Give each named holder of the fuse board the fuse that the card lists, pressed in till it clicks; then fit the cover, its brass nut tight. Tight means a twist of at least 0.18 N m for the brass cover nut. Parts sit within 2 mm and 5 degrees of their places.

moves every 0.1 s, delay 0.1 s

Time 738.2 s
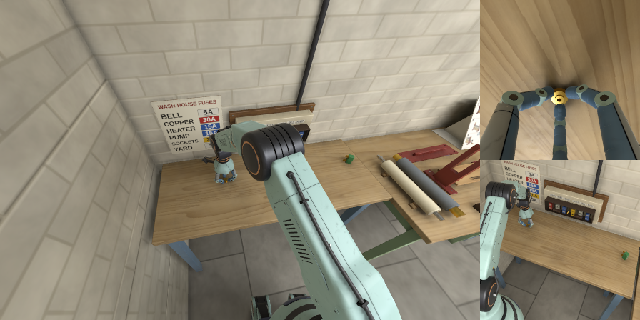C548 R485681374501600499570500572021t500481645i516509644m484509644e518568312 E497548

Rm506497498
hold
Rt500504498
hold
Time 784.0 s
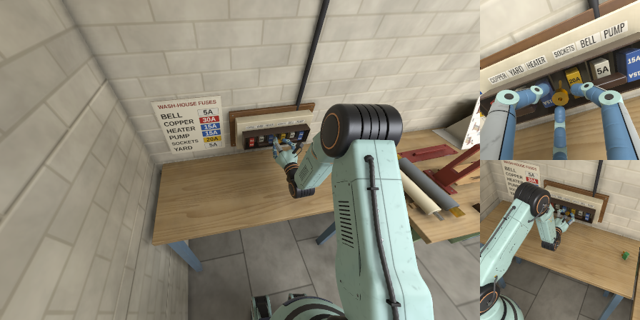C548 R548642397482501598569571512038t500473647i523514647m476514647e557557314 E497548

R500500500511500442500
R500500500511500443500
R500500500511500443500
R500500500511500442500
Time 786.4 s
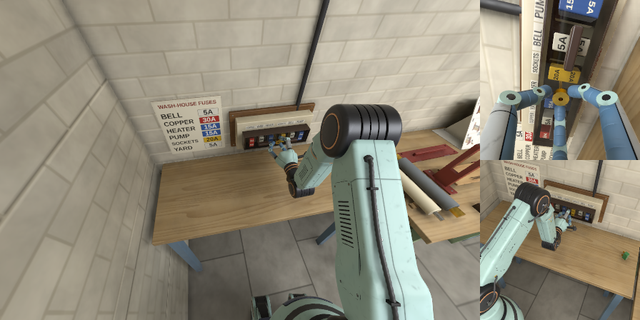C548 R548642398482501598473596494025t500479645i517510645m483510645e557558314 E497548

R500499500501500498500t500514494i481489489
Rm518490489
hold
R500499500499500504500t500512494
R500499500495500524500
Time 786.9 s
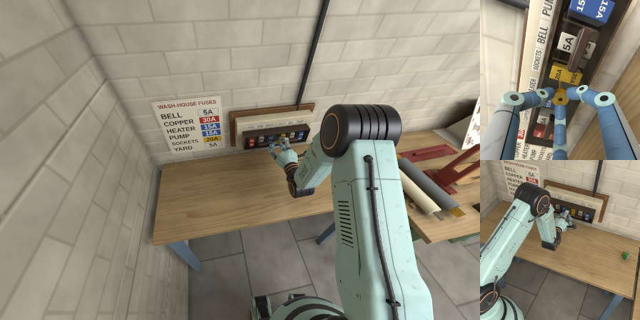C548 R548642398482501598478597495019t500483644i515510644m485509644e557558314 E497548

R500499500491500546500
R500500500490500555500
R500500500489500556500
R500500500489500557500
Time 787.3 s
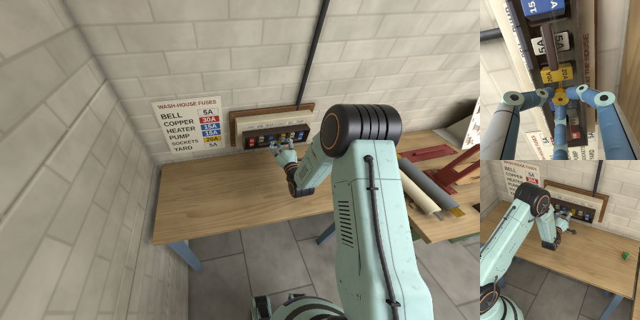C548 R548642398482501598437576488019t500483644i516509644m486510644e557558314 E497548

R500500500489500557500
R500500500488500558500m516488490
R500500499488500557500
R500500499489500557500
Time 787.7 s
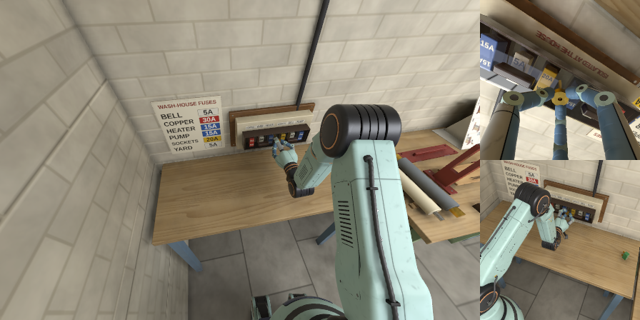C548 R548642398482501598402489482019t500483644i516509644m486509644e557558314 E497548

R500500500489500558500
R500500500489500558500
R500500500489500557500
R500500500489500557500
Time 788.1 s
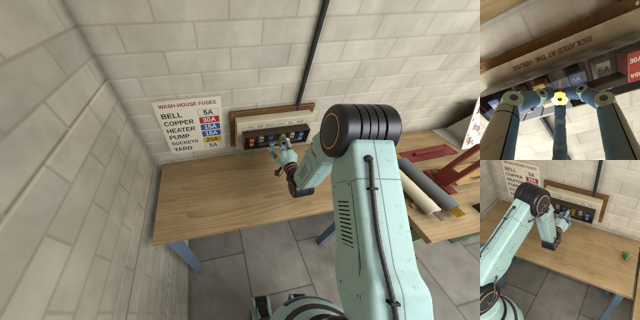C548 R548642398482501598446416491019t500482644i515509644m486509644e557558314 E497548

R500500499489500557500
R500500499489500558500
R499500500489500557500
R499500500489500558500
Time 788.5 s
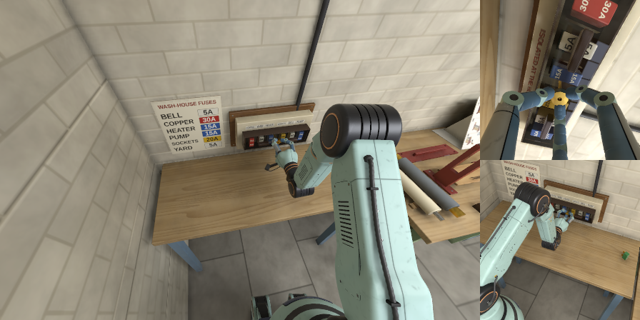C548 R548642398483501598528404506019t500482644i515509644m485508644e557557314 E497548

R499500499489500558500
R500499499490500557500
R500499499490500557500
R499499499489500557500
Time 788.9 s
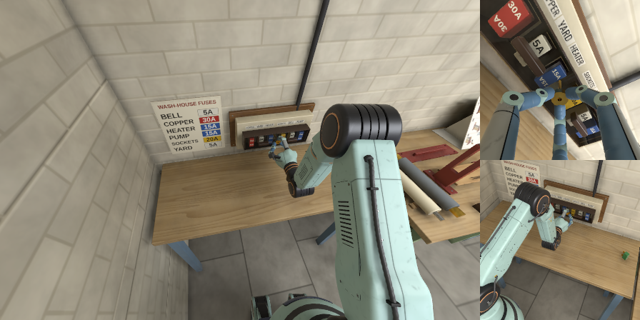C548 R548642398482501598591461517019t500482644i515509644m485508645e557557314 E497548

R499499499489500557500
R499499499490500557500
R499499500490500557500
R500499499489500558500
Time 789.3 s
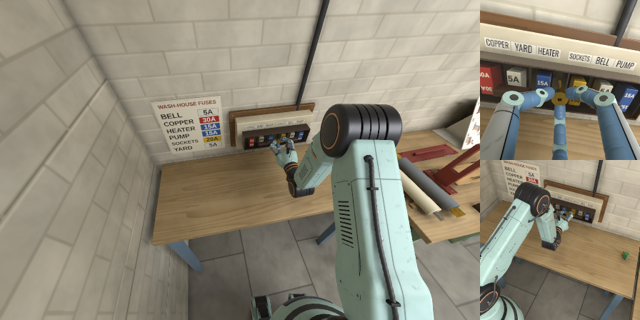C548 R548643398482501598588546515019t500482644i515509644m485509645e557558314 E497548

R500499499490500554500t500510495i487492493m513491492
R500499499494500535500t500503499i495497498m505497498
R500499498497500515500t500499500i501500500m499500500
R500499499499500504500t500497500i502501500m497501500
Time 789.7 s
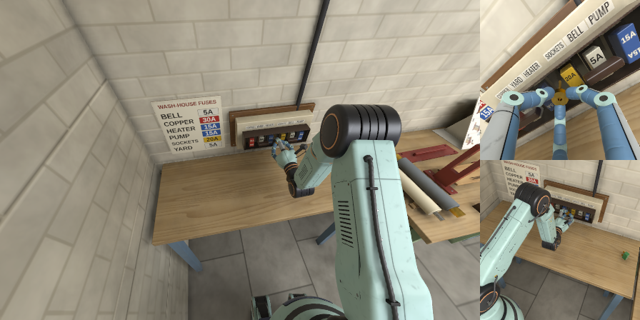C548 R548643398482501598534594506020t500482644i515510645m485509645e557558314 E497548

R500499499t500496500i503502500m497501500
Ri502501499
Rt500499500
R500500500501500496500
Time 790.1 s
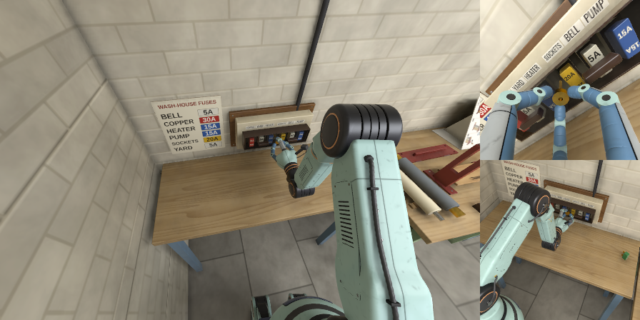C548 R548642397482501598530595505027t500478645i518511645m481511645e557557314 E497548

R500500500505500477500t500498501i502501501m497502500
R500500500508500456500t500496502i503501502m496502501
R500500500510500446500i504502502m496502501
R500500500511500445500t500497501
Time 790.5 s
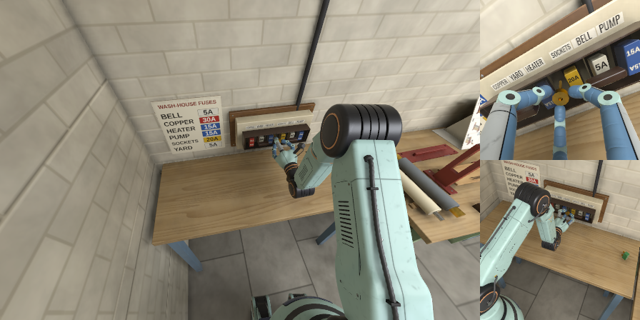C548 R548642397482501598561579510031t500477646i520512645m479512646e557557314 E497548

R500501500511500445500
R500500500511500444500
R500500500511500444500t500499500m499501500
R500500500511500445500
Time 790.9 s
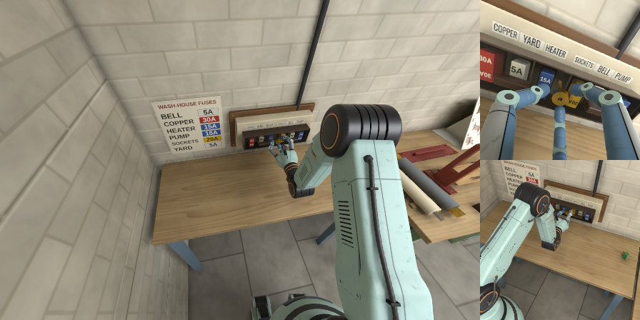C548 R548642397482501598598505518037t500474647i523513646m477513646e557558314 E497548

R500500500511500445500
R500500500511500443500
R500500500510500444500
R500500500510500444500
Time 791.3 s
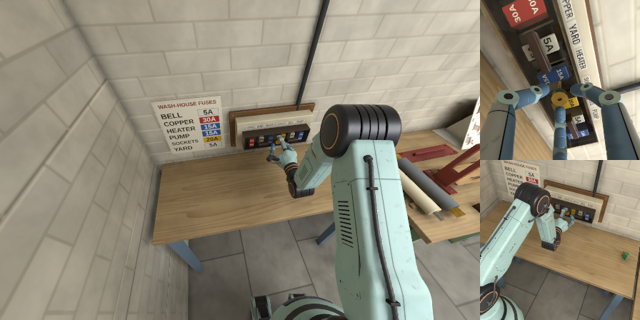C548 R548642397482500598568428513038t500473647i523513646m476514646e557558314 E497548

R500499501511500444500
R500500501511500443500
R500500500511500444500
R500500500511500443500
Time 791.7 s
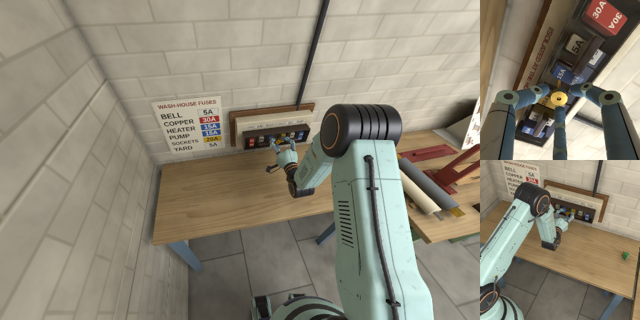C548 R548642398482501598492400499038t500473647i523513646m477514646e557557314 E497548

R500500500511500445500
R500501501511500444500i503498501
R500501501511501444500
R500500500511501444500
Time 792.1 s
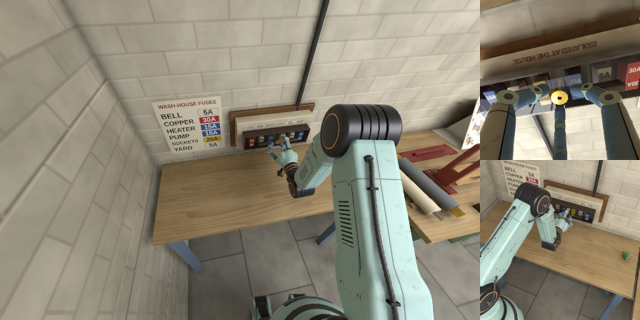C548 R548642398482501598420441485038t500473647i523514646m477514646e557558314 E497548

R500500499510500444500
R500500500510500444500
R500500500511500445500
R500500500511500445500t500506500i494497500m504498501
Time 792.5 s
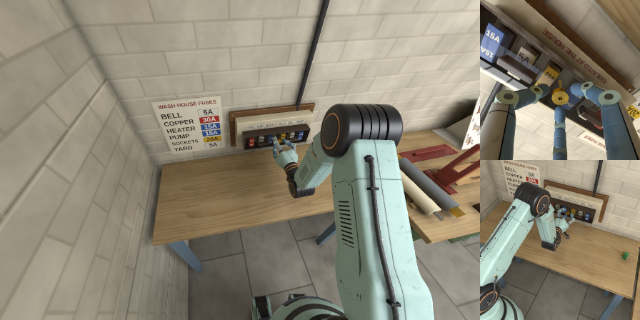C548 R548642398482501598404523482038t500473647i524513647m477514646e557557314 E497548

R500500501511500444500t500505500i496499499m503498500
R500500501510500448500t500506498i492496497m507496498
R499500501506500468500t500504500i495498500m504498500
R499500501502500488500t500504501i497498501m503499501
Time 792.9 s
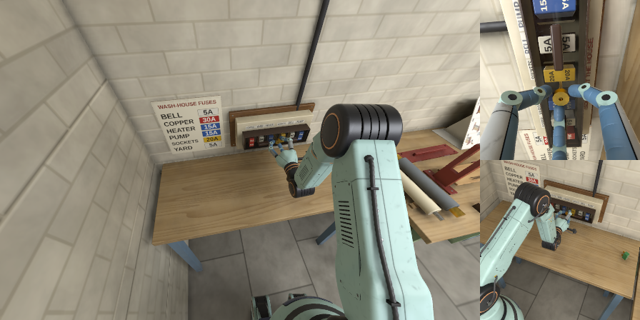C548 R548642398482501598453588490029t500478646i519511646m480511646e557557314 E497548

R500500500501500498500i503501501m502499501
Rt500503500m504498500
Rt500506497i490494496m508495496
R500500500499500504500t500510495i485491493m513493493
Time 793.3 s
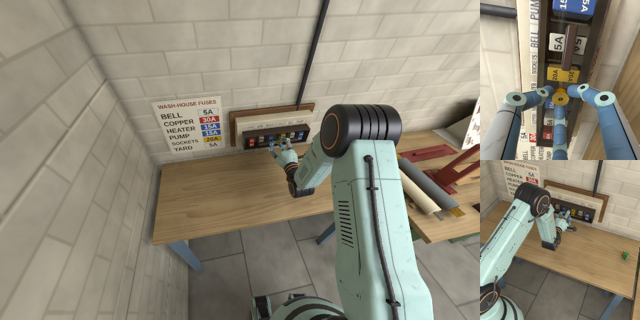C548 R548642398482501598462592492024t500482647i519511647m483510647e557558314 E497548

R500500500496500522500t500507496i488493495m509494494
R500500500492500541500t500508496i488493494m511493494
R500500500490500550500t500510495i485492493m512491493
R500500499490500552500t500512494i483491491m514490491
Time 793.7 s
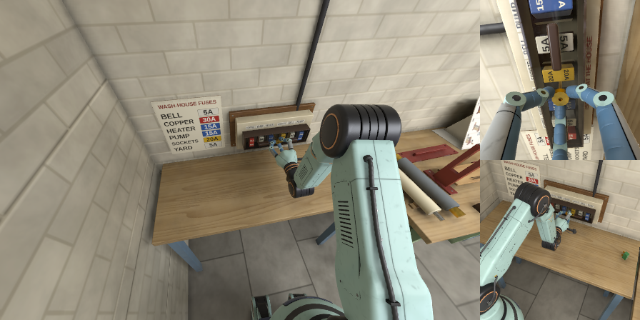C548 R548642398482501598435575488020t500483646i517509646m485509646e557558314 E497548

R500500499490500552500t500514493i481490490m516489490
R500500499490500551500t500516492i479489488m518488488
R500499499490500551500t500517491i479488487m519487487
R500499499490500552500
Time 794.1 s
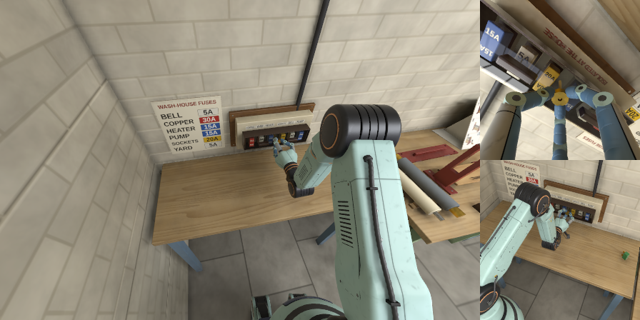C548 R548642398482501598402506482019t500483646i516509646m485509645e557558314 E497548

R500500499490500552500m518487488
R500500499490500552500
R500500499490500553500
R500500499490500552500
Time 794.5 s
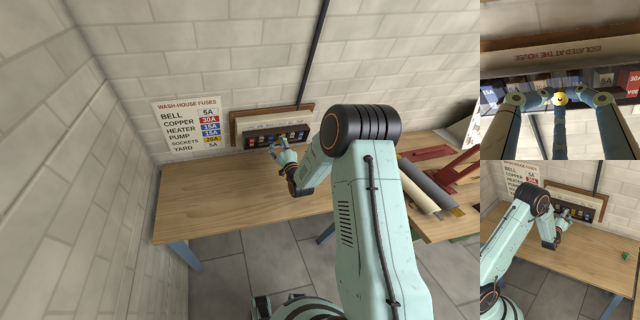C548 R548642398483501598427433488019t500483646i515509646m485508645e557558314 E497548

R500500499490500552500
R500500499490500552500
R500500499491500551500
R500500499491500551500
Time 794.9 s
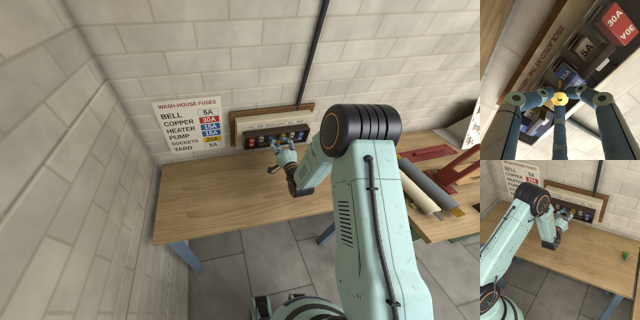C548 R548642398483501598496400501019t500483646i515509646m485508645e557557314 E497548

R500499499490500552500
R500499499490500550500
R499499499492500542500t500516491m517485488
R499499499495500533500
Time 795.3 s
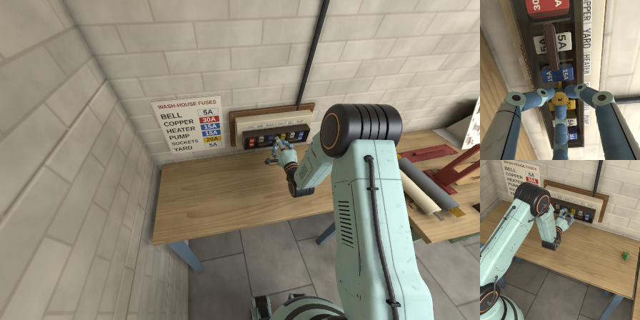C549 R548643398482502598566426513019t500483646i517507646m486510645e557557313 E497548

R499499499495500530500i477492487m515482488
R500498499495500529500m517487489
R500498499495500528500
R500498499495500528500
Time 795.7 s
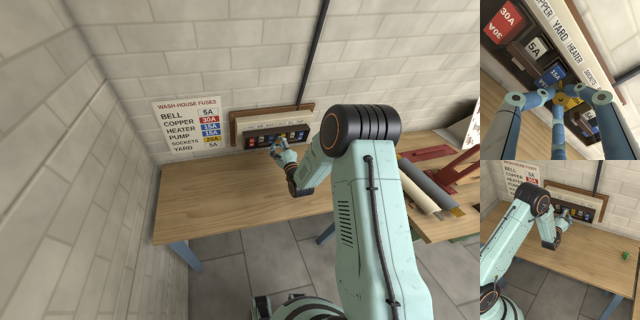C549 R548643398482501598592465517019t500483645i517506646m484505645e557558314 E497548

R501499499495500529500i477495488
R501500499495500529500
R501500499495500528500t500515493i478499489m519484487
R501500499494500529500i477501489m517481487
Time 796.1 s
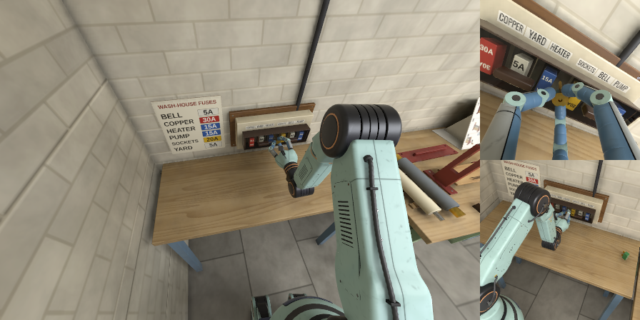C548 R548642398482501598598508518018t500484645i516502645m485510646e557558314 E497548

R501500499494500529500i476503489m516479487
R501500499495500527500
R501500500497500517500i476505489m515477486
Rm514475486
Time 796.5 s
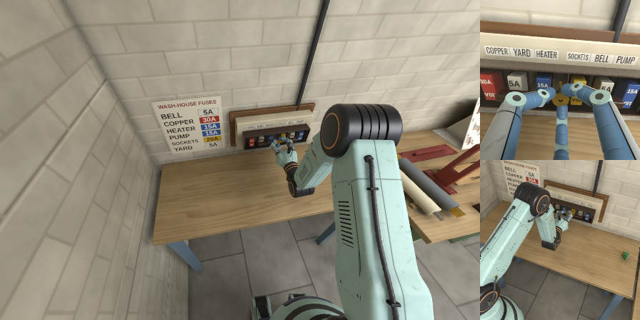C548 R548642398482501598586548515018t500484645i516501645m486513646e557557314 E497548

Ri476507490
Ri476508490m514474486
Rt500511495i482504493m513481490
Rt500504498i494501498m504494497
Rt500499500i501500500m500501500
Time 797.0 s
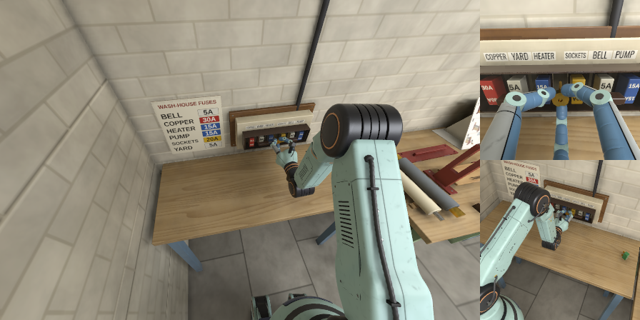C548 R548642398482501598584552515019t500484645i516501644m485512646e557557314 E497548

Rt500497500i503502500m497502500
Rt500495500i504503500m495502500
Rt500493500i506508501m493501500
Rt500494501i504510502m495499501
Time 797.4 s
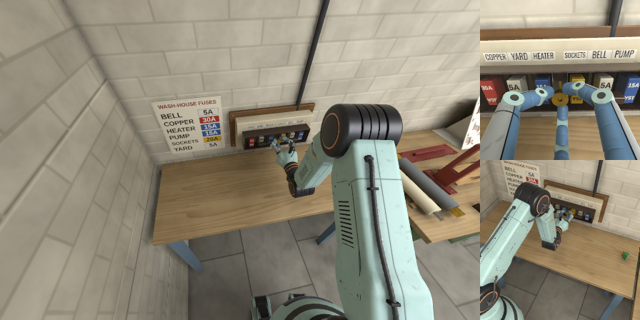C548 R548642398482501598584552515025t500480646i519502644m483515646e557557314 E497548

Ri502508502
R500500499t500493500i505508501m494501500
R500500496t500488500i510508500m489505500
R501500492t500489500
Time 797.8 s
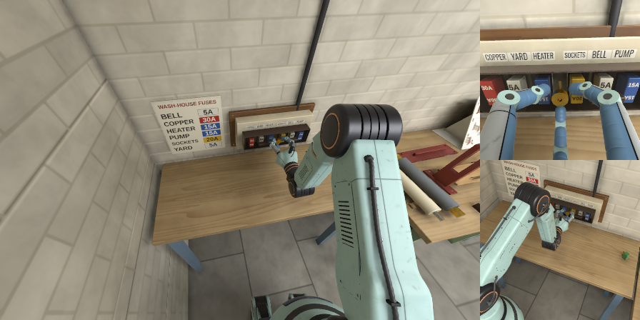C548 R548642398482501598584553515037t500473647i523512646m477514647e557557314 E497548

R503500487i507505500
R504500481
R505500474
R506500467
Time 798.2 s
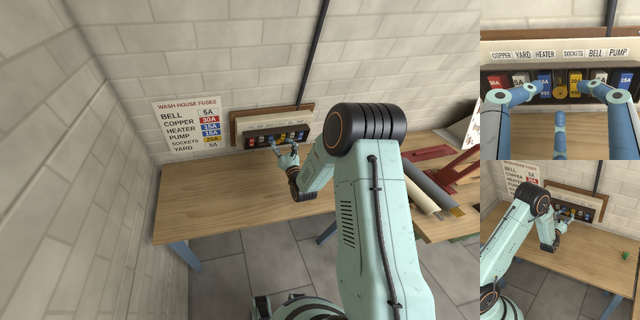C548 R549642392482501598584552515059t500463647i533518646m468519647e558556313 E497548

R507499462
R508500461
R506500469
R504500480
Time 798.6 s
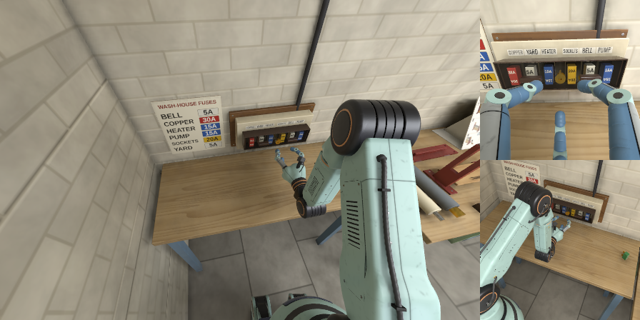C548 R552642376482501598584552514060t500462647i533519646m467519647e561554311 E497548

R502500491
hold
hold
hold
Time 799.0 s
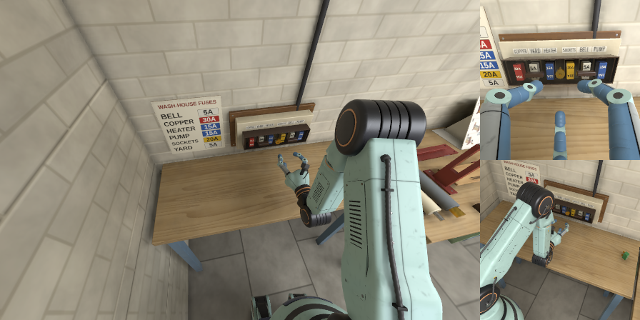C548 R553642371482501598584552515060t500462647i533519646m467519647e562554311 E497548

hold
hold
hold
hold
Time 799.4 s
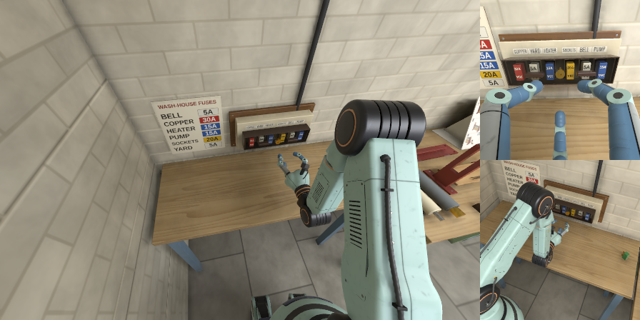C548 R553642371482501598584552515060t500462647i533519646m467519647e562554311 E497548

hold
hold
hold
hold
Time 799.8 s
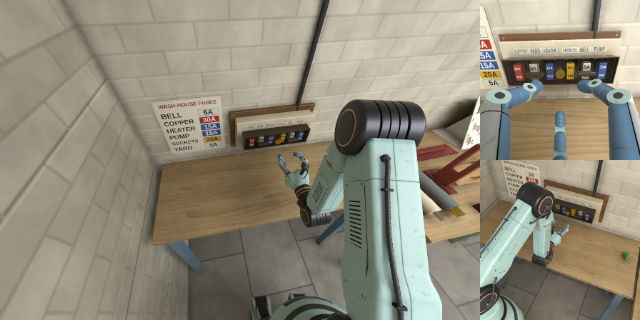C548 R553642371482501598584552515060t500462647i533519646m467519647e562554311 E497548

done
